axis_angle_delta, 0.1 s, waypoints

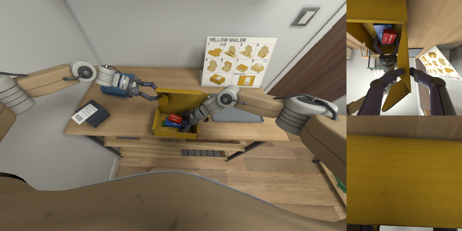R 404 -9 17, 1 55 -83, -100 0 -1, 59, tips 0 -44 145, 0 31 144. L 467 107 182, 11 -86 -49, 99 11 2, 7, tips 0 16 144, 0 -7 144. Base. Head 5 57. Camera 88 7 601, 53 5 -84, 8 -100 0

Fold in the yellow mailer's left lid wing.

right position: -0.3 0.0 -0.8; rotation: -0.78 0.58 0.24 1.1; gripper: 7.5; thumb: 0.0 -0.2 0.0; index: 0.0 1.4 0.2
left position: 0.0 0.0 0.0; rotation: -0.22 -0.50 0.84 1.1; gripper: 0.0; thumb: 0.0 -0.7 -0.2; index: 0.0 1.0 -0.4
base: 0.0 0.0 0.0
